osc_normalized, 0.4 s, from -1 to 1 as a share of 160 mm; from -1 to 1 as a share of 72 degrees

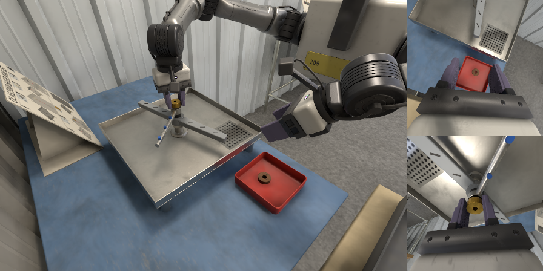R 631 -206 193, 0 0 -100, 96 -28 0, 29. L 553 87 233, 18 -68 -71, -97 -26 0, 60. Camera 895 267 506, -47 -60 -64, -77 63 -3

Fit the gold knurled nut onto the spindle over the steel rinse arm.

[0.002, 0.000, -0.001, -0.001, 0.000, -0.180, 0.07, 0.000, 0.000, 0.000, 0.000, 0.000, 0.000, -0.28]
